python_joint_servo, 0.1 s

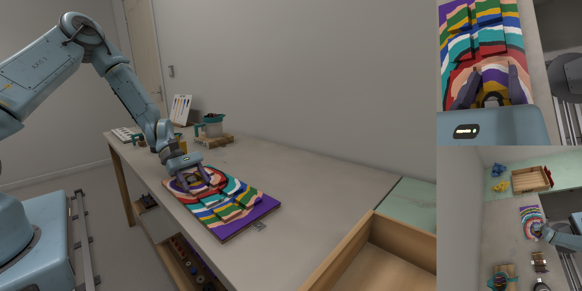R joints -42 51 -38 125 147 -36 151, 455 -62 35, -1 -77 -64, -100 1 1, 53. Torso joints 484. Camera 252 -495 302, 56 77 -32, 79 -60 -6
arm.servo_j([-0.731, 0.883, -0.669, 2.190, 2.571, -0.628, 2.640])
arm.gripper.move(0.053)
torso.move(0.484)

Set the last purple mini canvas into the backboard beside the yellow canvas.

arm.servo_j([-0.735, 0.845, -0.676, 2.194, 2.579, -0.659, 2.625])
arm.gripper.move(0.064)
